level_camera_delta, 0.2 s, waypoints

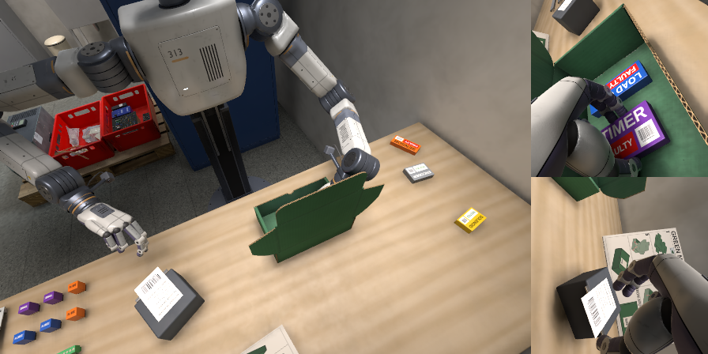R -407 573 232, 11 85 -52, 96 -22 -16, 57, tips 15 11 124, 24 82 125, 7 83 125, -10 40 66, -21 39 59. L 79 697 366, -6 100 -3, 89 7 46, 49, tips 15 -12 124, 23 -76 125, 6 -76 125, -10 -43 56, -22 -42 51. Base. Camera 726, -8 79 60, 99 11 0

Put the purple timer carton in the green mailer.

R499499500500500500501t500499500i499500499m500500500r500500499l500500499 L501506500500499500486t502487499i499505500m500507499r500500500l501502502 B500500500
